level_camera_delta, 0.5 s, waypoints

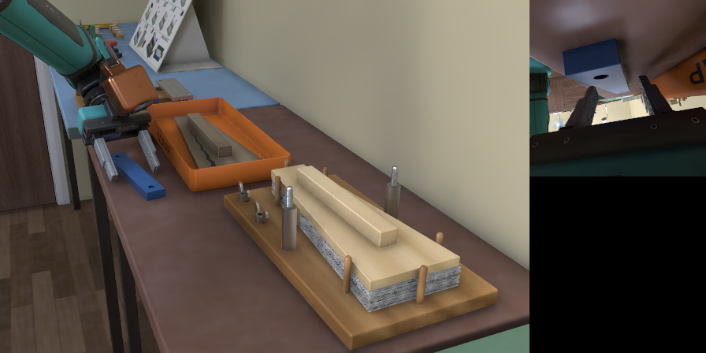R -213 371 883, 43 60 -68, 85 0 53, 61. Camera 389, 0 40 92, 100 0 0

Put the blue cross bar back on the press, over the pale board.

R500500500500500499440
